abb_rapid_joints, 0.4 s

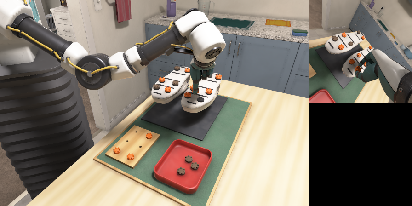R joints 47 27 69 58 -105 -63, 559 -342 1056, 0 1 -100, 40 92 0, 9, tips 15 31 124, 15 64 125, 7 45 63, -10 42 56, -22 42 51. Torso joints 453. Base. Camera 258 -942 1445, 21 80 -56, 96 -27 -4
MoveAbsJ [47.3,26.6,68.8,57.6,-104.6,-62.7], vmax, fine, tool0;
g_MoveTo 8.9;
Set_thumb [15.5,30.8,124.5];
Set_index [15.3,64.5,125.5];
Set_middle [6.8,45.0,62.8];
Set_ring [-10.4,42.2,55.7];
Set_little [-22.2,42.3,50.9];
Set_torso [453.0];
Set_base [0.0,0.0,0.0];

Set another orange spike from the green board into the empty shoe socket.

MoveAbsJ [60.6,21.5,44.1,49.0,-104.2,-82.2], vmax, fine, tool0;
g_MoveTo 0.0;
Set_thumb [16.9,42.9,121.3];
Set_index [17.0,52.2,122.0];
Set_middle [6.8,45.0,62.7];
Set_ring [-10.7,42.4,55.6];
Set_little [-21.8,42.3,50.7];
Set_base [0.1,0.1,0.0];
